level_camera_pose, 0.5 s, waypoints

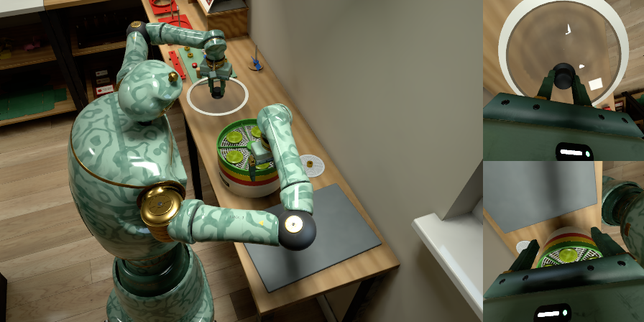R 84 910 769, 0 100 2, -94 1 -33, 101. L -94 986 1241, 0 100 0, -96 0 29, 33. Base. Camera 1107, 0 75 67, 100 0 0
R521728442500600502406501467101 L477746560500600500404500529033 B500500500

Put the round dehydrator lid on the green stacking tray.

R528723414500600501406500467110 L486726538500600500404500529016
